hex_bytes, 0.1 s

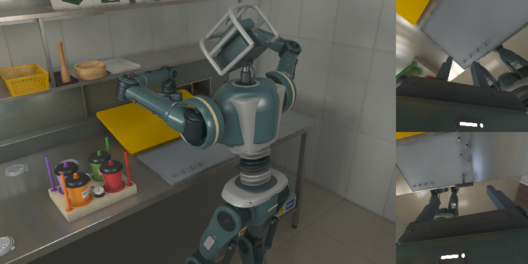R 160 467 1737, 0 100 0, 73 0 68, 110. L -140 645 1530, 0 100 0, 96 0 -29, 44. Base. Camera 902, -1 43 90, 100 2 0

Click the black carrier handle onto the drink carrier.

8008008008008008000008008008008008008009997F679075C
